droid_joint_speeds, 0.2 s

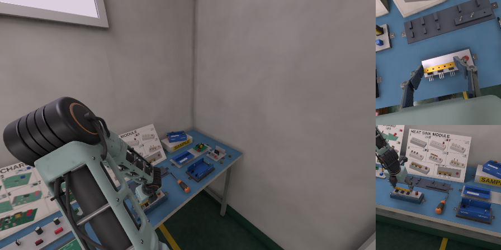R joints -3 34 -48 138 108 34 61, 397 -247 920, 44 -14 -89, -30 -95 0, 91. Torso joints 399. Base. Camera -34 55 1568, 46 -78 -42, -86 -50 0

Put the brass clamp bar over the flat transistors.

[0.00, 0.02, 0.00, 0.00, 0.03, 0.02, -0.03, 0.41, 0.000, 0.000, 0.000, 0.00]
